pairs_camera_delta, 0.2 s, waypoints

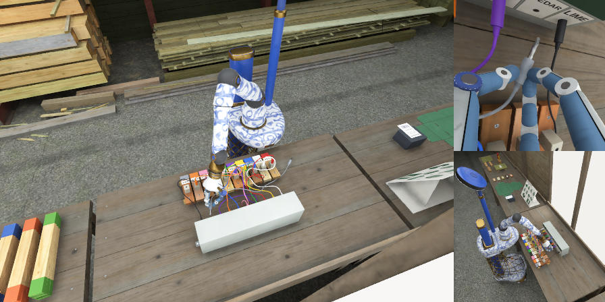R -86 252 1107, -20 91 36, -98 -16 -15, 5, tips 0 -22 146, 7 1 148, -2 2 145. Base. Camera 1092, -3 -64 -77

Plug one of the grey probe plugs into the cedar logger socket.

position x=-4 y=+4 z=+0 rotation rx=+1.1 ry=-0.6 rz=-10.2 grip=+11 thumb thumb_x=+0 thumb_y=+17 thumb_z=-8 index index_x=-27 index_y=-13 index_z=-20 middle middle_x=+21 middle_y=-13 middle_z=-17 | base forward=+0 left=+0 turn_left=+0.0
